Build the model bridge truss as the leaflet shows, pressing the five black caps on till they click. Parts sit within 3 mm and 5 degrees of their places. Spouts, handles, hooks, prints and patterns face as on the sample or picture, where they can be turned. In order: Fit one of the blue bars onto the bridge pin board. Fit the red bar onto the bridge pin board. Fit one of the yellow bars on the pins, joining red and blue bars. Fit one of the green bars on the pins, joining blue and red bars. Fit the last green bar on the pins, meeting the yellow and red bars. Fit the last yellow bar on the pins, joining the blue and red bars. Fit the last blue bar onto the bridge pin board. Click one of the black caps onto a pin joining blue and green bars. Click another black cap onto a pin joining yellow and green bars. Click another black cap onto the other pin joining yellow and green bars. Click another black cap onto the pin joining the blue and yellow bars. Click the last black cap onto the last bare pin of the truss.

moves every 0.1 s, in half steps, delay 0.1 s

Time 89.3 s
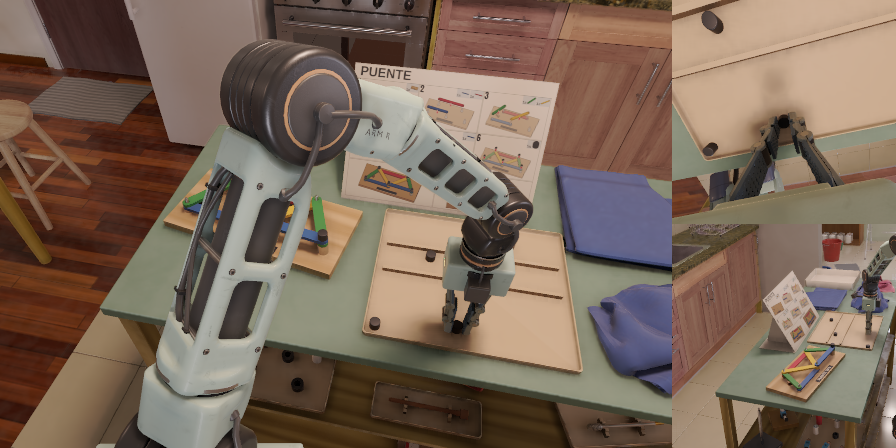C546 R555680363500600499599500483019e493554337

R492440506
R482422515
R462420531
R442438548
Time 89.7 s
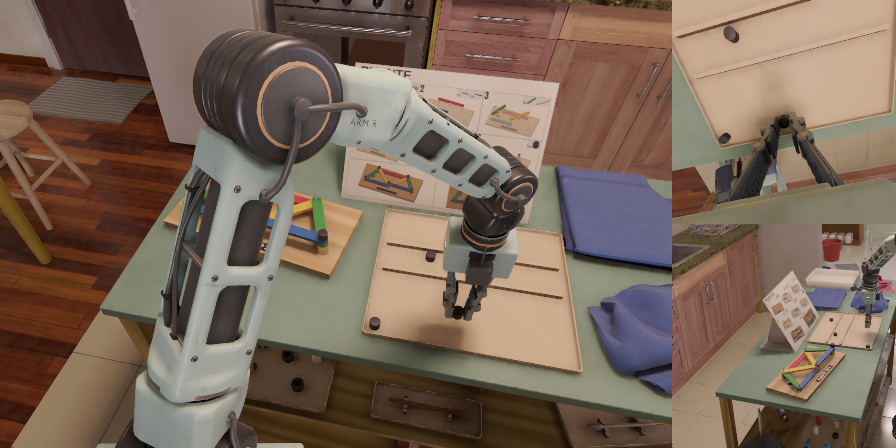C546 R553667365500600500599500483019e488549331

R424462561
R419484565
R415496570
R415500570
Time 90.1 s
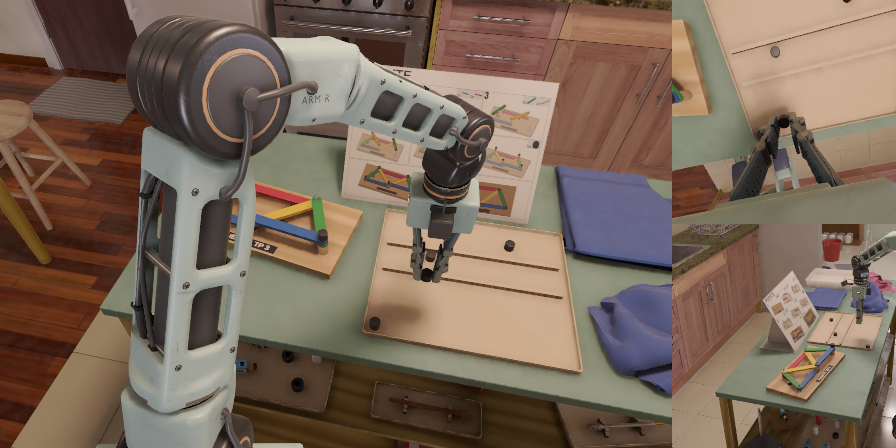C546 R538658377500600499599500483019e479545329

R416502569
R416500569e466506520
R416500569e465510522
R415500570e469512523
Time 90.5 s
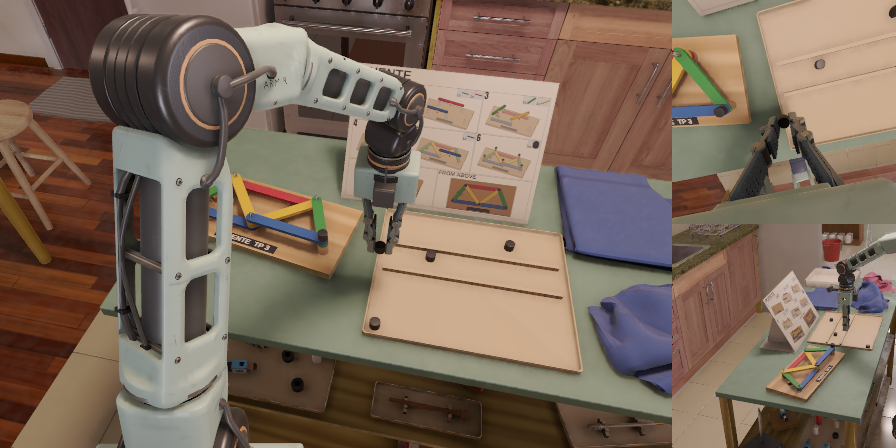C546 R520658392500600499599499483019e471546332

R416502569e470514526
R416500569e470516526
R416500569e470520528
R417500569e469522530
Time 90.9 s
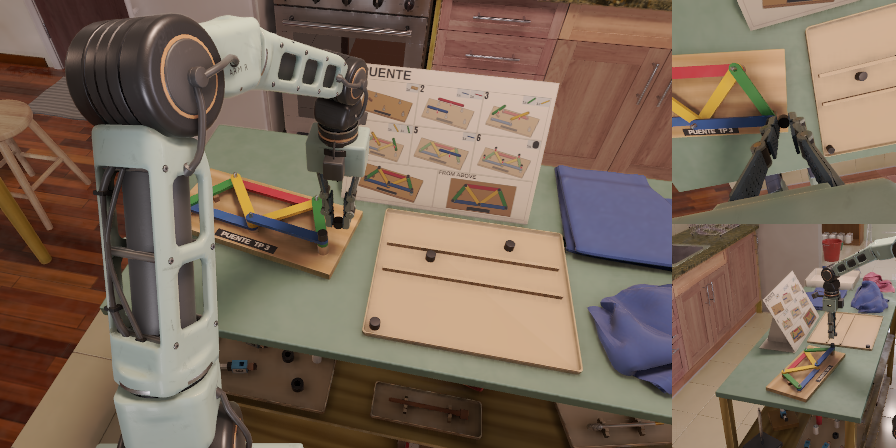C546 R503658406500600499599499483019e464549338

R415500570
R416500569
R416500567
R418500567
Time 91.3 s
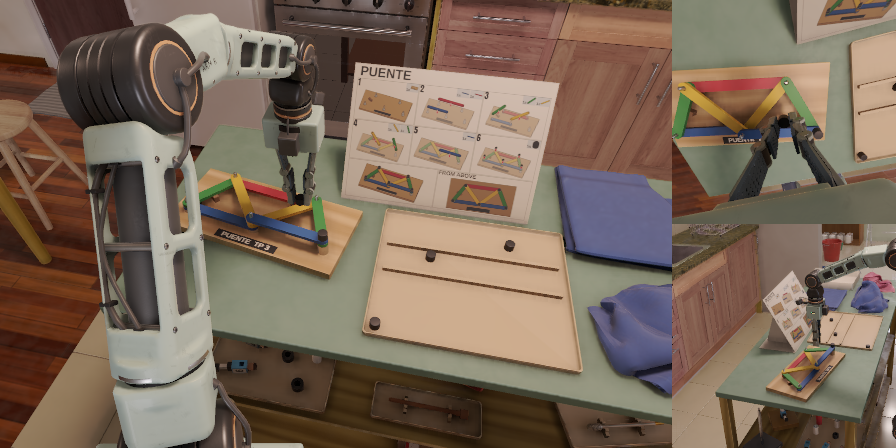C546 R482658423500600499599499483019e457556346

R415500570
R415502570
R416504569
R421506566
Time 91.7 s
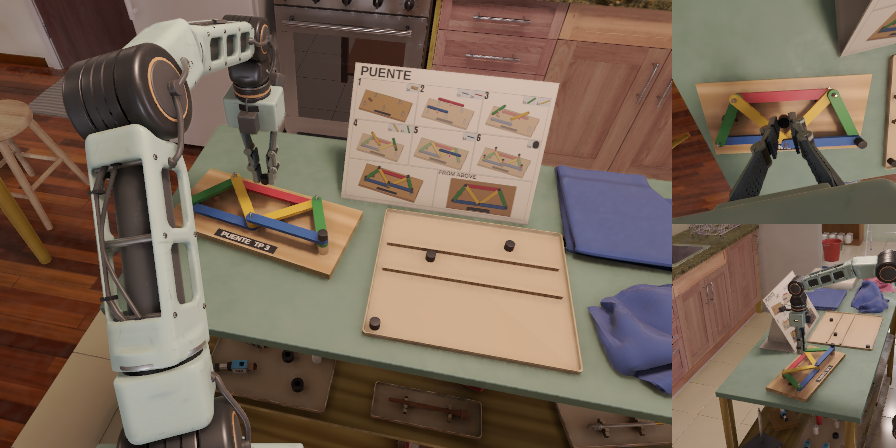C546 R464658439501600499599499483019e451565355

R430512557
R445518545
R468518527
R487514513
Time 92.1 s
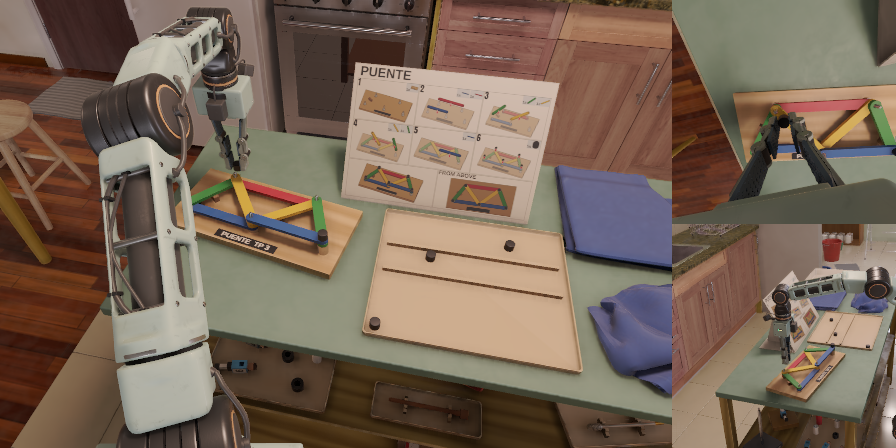C546 R448660451501600499599499483019e447579365

R496506505
R499502502
hold
hold
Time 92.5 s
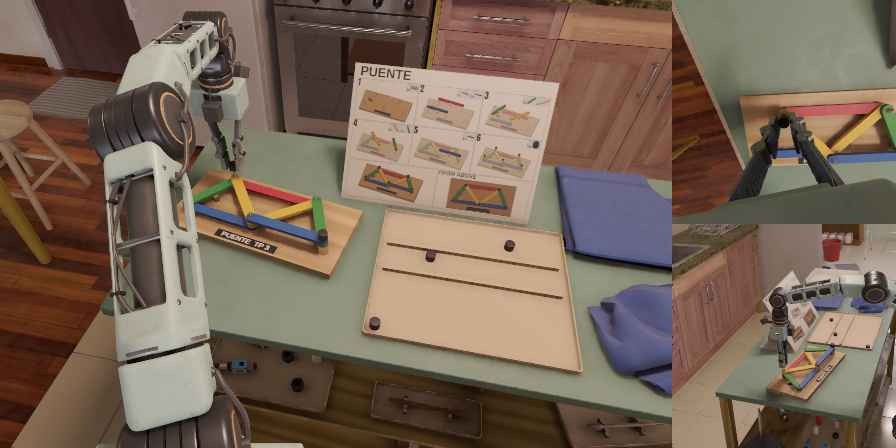C546 R447662453500600499599500483019e447581366

R500506500
R500514500
R500518500
R500518500
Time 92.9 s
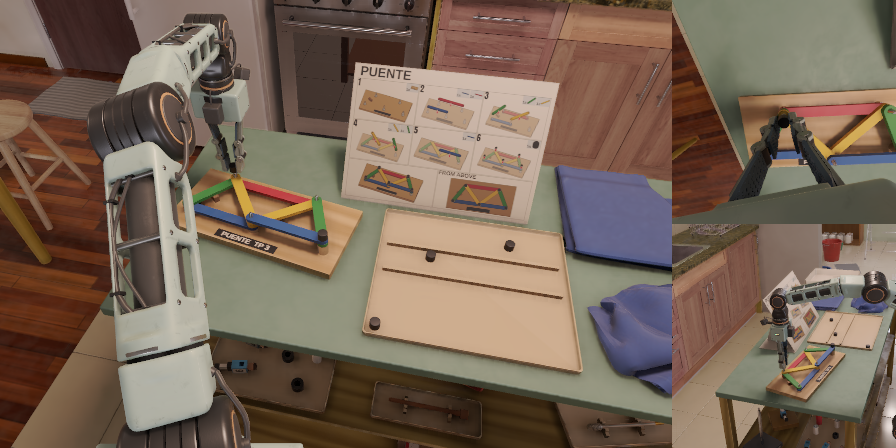C546 R447663453500600499599500483019e447582366

R500518500
R500518500
R500518500
R500522500
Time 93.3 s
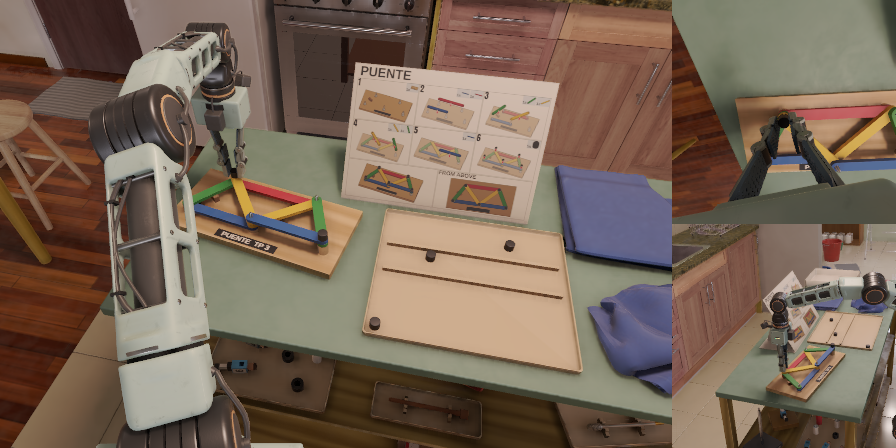C546 R447667453500600499599500483019e446582366

R500530500
R500536500
R500536500
hold
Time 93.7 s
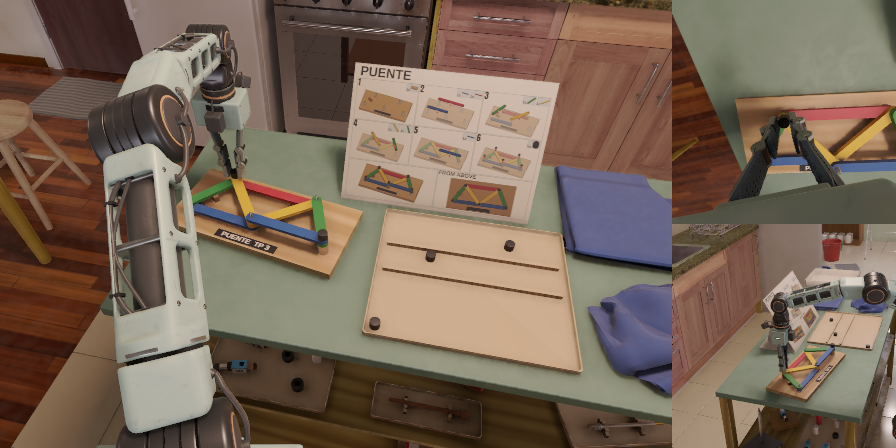C546 R447668453500600500599500483019e446582366

hold
R500526500
R500516500
R500506500
R500498500
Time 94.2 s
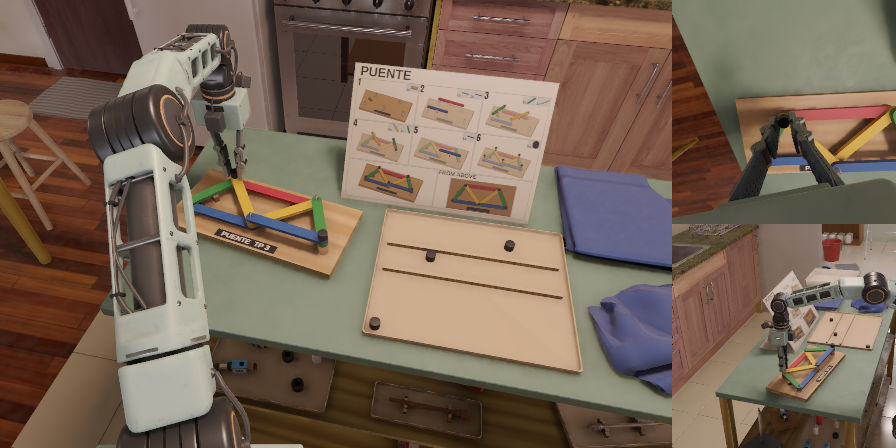C546 R447668453500600500599500483019e446582366

R500496500
hold
hold
R500494500500500500512
hold
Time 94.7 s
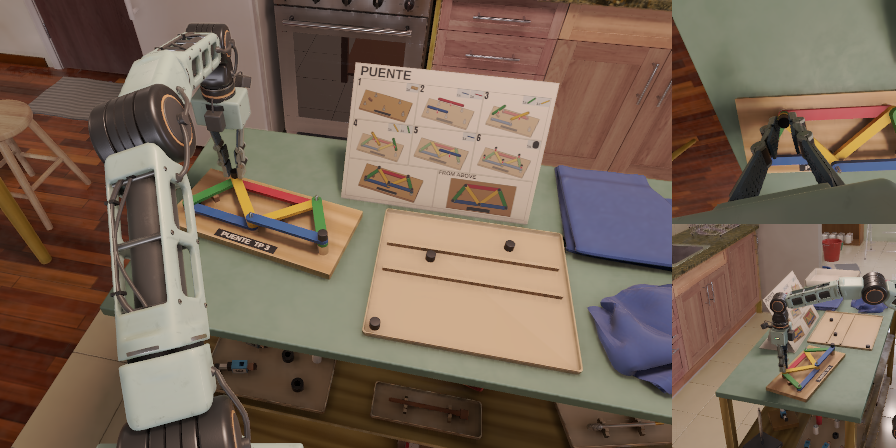C546 R447668453500600499599500483019e446582366

hold
hold
R503494499
R503480499
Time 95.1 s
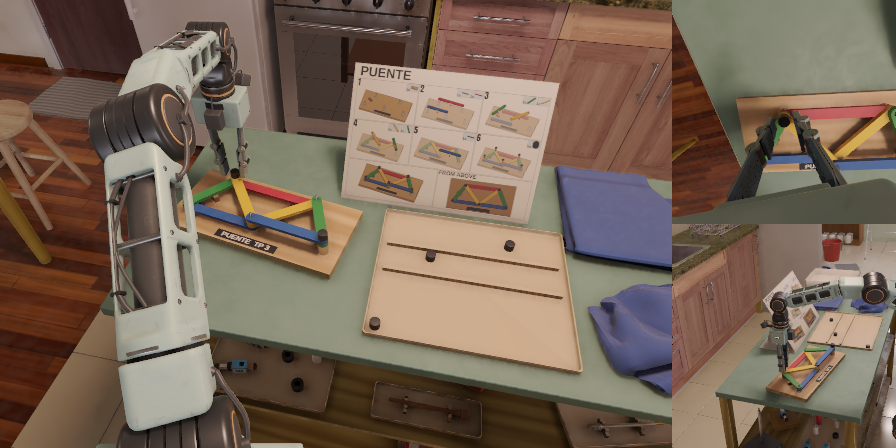C546 R447667453500600500599500483031e446582366

R521470494
R554468484e514468484
R585476474
R601490471
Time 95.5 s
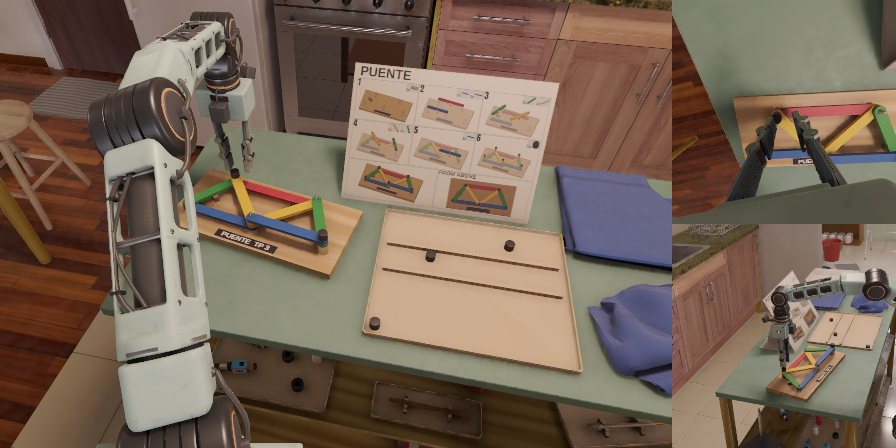C546 R450662452500600499599500483031e448578364

R608500469
R605502470
R605502470
R608502469
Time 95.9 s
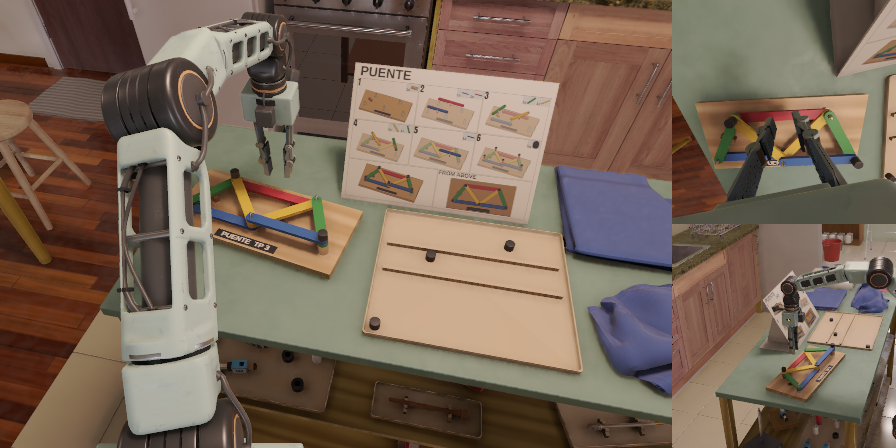C546 R472660445500600499599500483031e457570361

R606502468501500498500
R606502468
R605502470
R605502470e542502500
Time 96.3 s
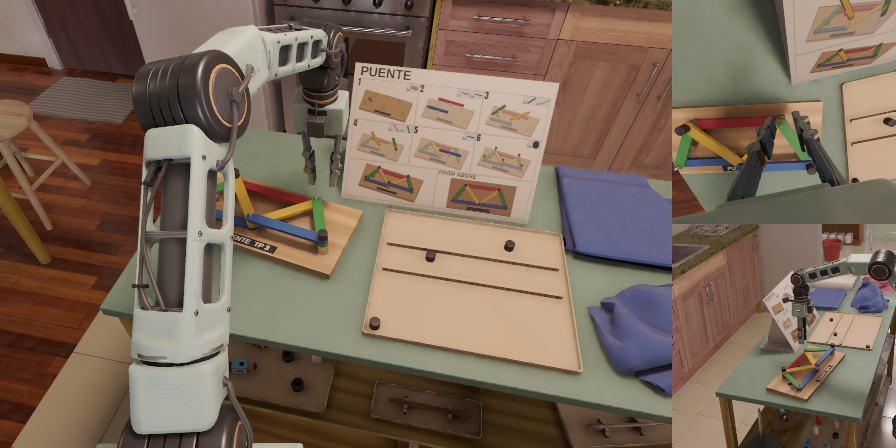C546 R498660437500600500599500483031e467567358

R605502470e542506500
R605502470e547508499
R608502469
R603502469
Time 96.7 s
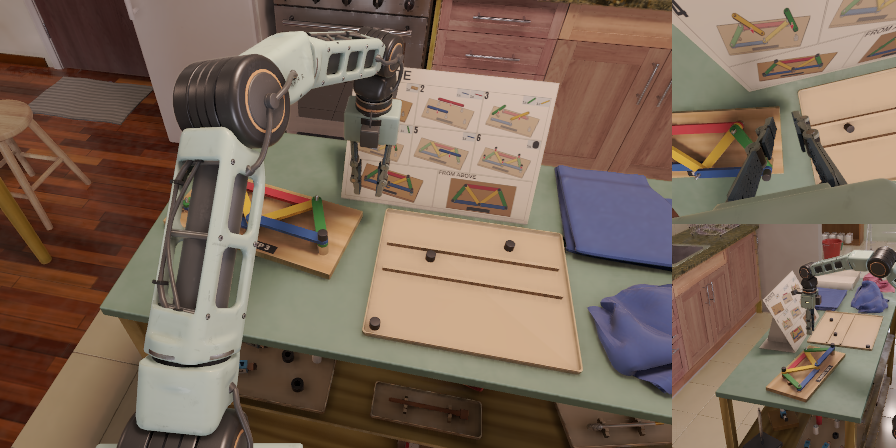C546 R522661430500600500599500483031e477568358

R603502469
R605502470
R606502468
R606502468
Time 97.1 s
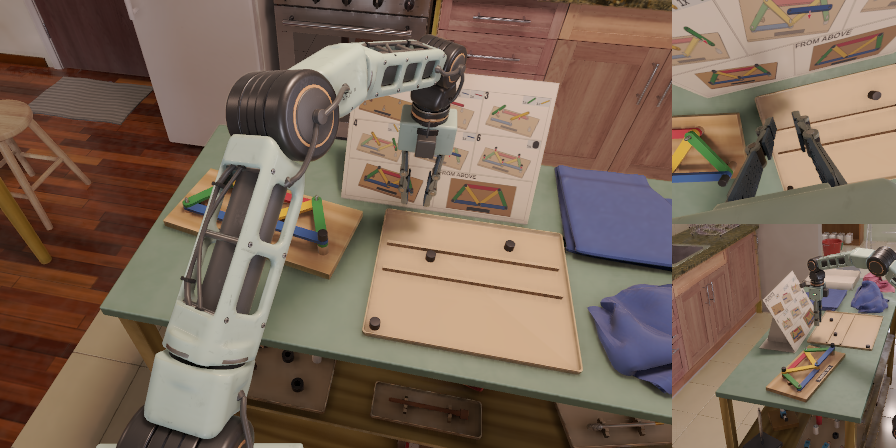C546 R542661424500600500599500483031e490572358

R605502470
R608502469
R603508469
R603514469
